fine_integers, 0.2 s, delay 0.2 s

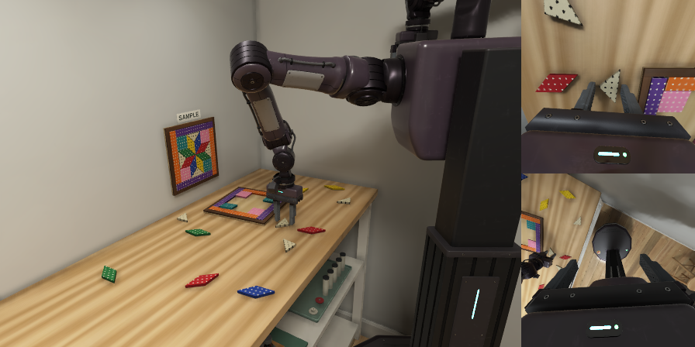R 306 27 471, 0 0 -100, 0 -100 0, 110. L 167 436 23, -1 0 -100, 48 88 0, 44. Base. Camera -807 433 528, 94 8 -33, 7 -100 -4
30604,2721,47126,31400,10,-26,11000,16747,43619,2316,-7742,-30399,52,4420,0,0,0

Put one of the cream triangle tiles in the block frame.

30648,2742,47115,31401,9,-40,11000,16889,43623,1734,-7734,-30408,45,4420,-3,3,2
